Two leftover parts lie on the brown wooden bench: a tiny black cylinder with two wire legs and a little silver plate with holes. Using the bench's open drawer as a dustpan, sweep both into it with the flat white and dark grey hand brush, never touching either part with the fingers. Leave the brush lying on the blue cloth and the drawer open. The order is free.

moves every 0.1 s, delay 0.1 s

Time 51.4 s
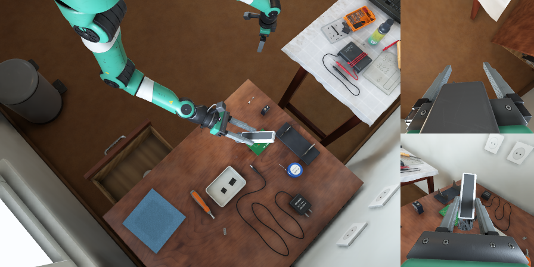C574 R544788329591530470476478405037e438741368 L566846451500600500482500402080e527738448

R499488513491485496500
R495487524486474496500
R490492535483464499500
R484504545483457505500
R477521549487455512500
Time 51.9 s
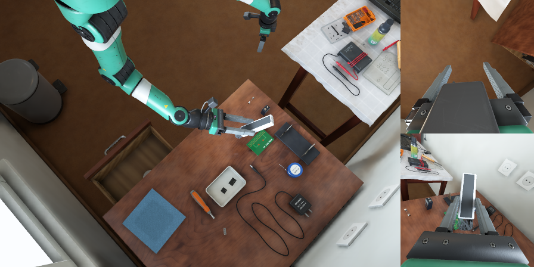C574 R542784339597523500510461409037e438741370 L566846451500600500482500402080e527738448

R468540550492456520500
R460555549499460525500
R453564547506466529500
R450565544513472530500
R449559542517476530500
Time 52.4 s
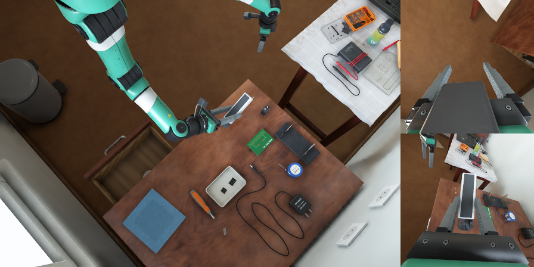C574 R526804359572550548566473429037e445741365 L566846451500600500482500402080e527738448

R457545535516482526500
R472526522511489517500
R487512511
hold
R499501501
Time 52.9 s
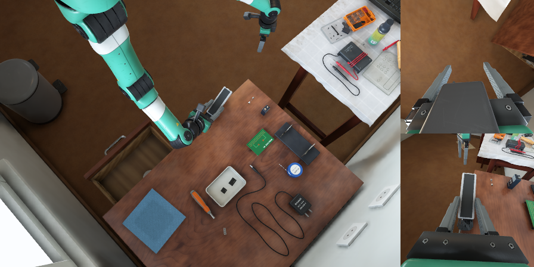C574 R515816368551556566579500439037e452741357 L566846451500600500482500402080e527738448

R500500500
hold
R500502500
R500505499
R496505494
R490504487
R485501481500499500500
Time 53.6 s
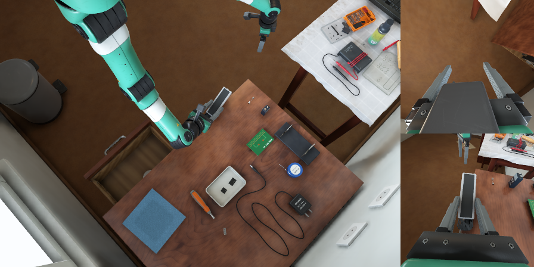C574 R515817367551556566579500439037e453740356 L566846451500600500482500402080e527738448

R481501478500497500500
R477501473
R474501468500497500500
R471501461500500500500
R470501456500503500500
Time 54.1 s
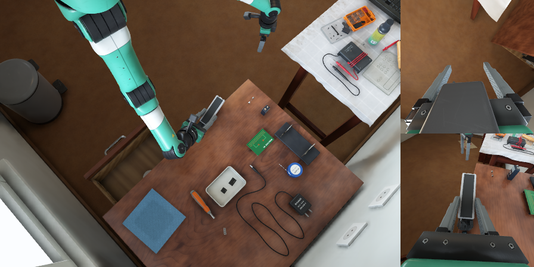C574 R506817356549556567581500441037e454739348 L566846451500600500482500402080e527738448

R470501453500509501500
R471501451500514501500
R472501452500520501500
R474501452500526500500
R477501457500529500500
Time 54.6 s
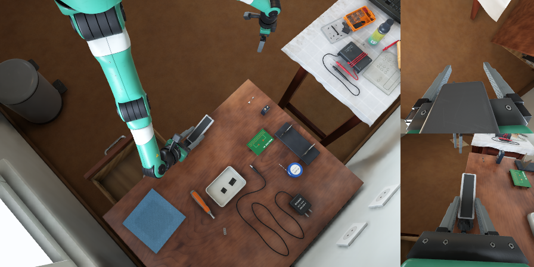C574 R495817337560556558569500428037e448736338 L566846450500600500482500402080e527738448

R479501461500532500500
R482501466500532500500
R483501470500533500500
R483501473500533500500
R482501475500533500500
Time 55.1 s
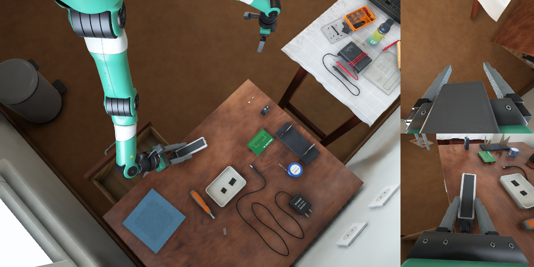C574 R486818322579556526532500405037e442739347 L566846450500600500482500402080e527738448

R479501479500531500500
R475501483500528500500
R473500489500520500500
R472500496
R479500499
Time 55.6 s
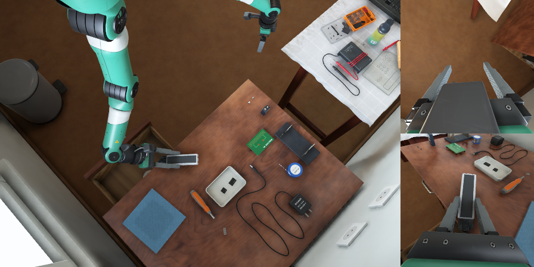C574 R477818315583556495494500400037e441741357 L566846451500600500482500402080e527738448

hold
R496500500
hold
hold
hold
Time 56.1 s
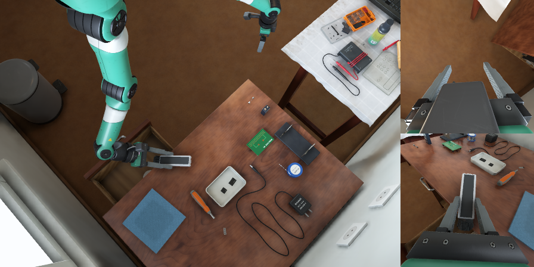C574 R473818315583556494492500400037e440741356 L566846451500600500482500402080e527738448

hold
hold
R496491483492499503500
R494480465484497507500
R496467445478495509500
